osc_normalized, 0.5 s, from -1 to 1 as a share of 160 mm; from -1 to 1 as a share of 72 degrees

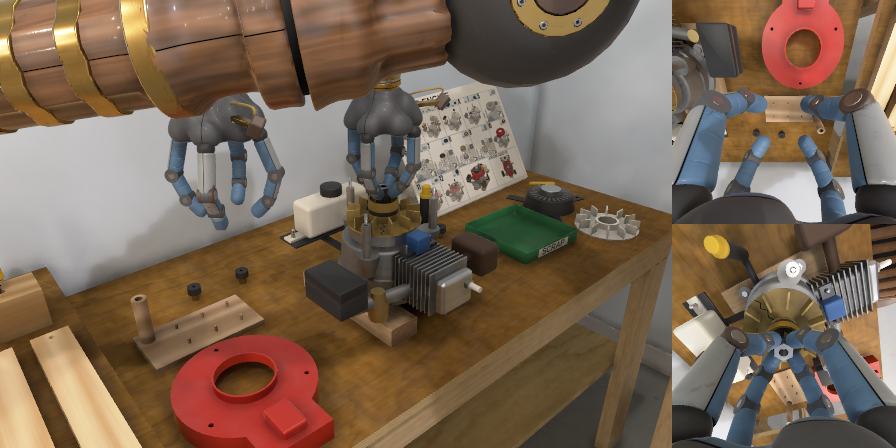R 615 -5 974, 0 0 -100, -51 86 0, 18, tips 0 -19 178, 18 -1 179, -1 19 179, -19 1 179. L 576 293 1029, 0 0 -100, -81 58 0, 65, tips 0 42 179, 43 0 179, 0 -43 179, -42 0 179. Base. Camera -173 508 1373, 79 -41 -45, -48 -88 -4

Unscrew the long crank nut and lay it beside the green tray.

[0.002, -0.002, 0.002, -0.001, 0.006, 0.690, 0.96, 0.000, 0.000, 0.000, 0.001, 0.011, 0.001, 0.012, -0.003, -0.004, 0.000, -0.007, 0.000, 0.000, 0.000, 0.000, 0.000, 0.000, 0.000, 0.33, 0.000, 0.000, 0.000, 0.000, 0.000, 0.000, 0.000, 0.000, 0.000, 0.000, 0.000, 0.000, 0.000, 0.000, 0.000]
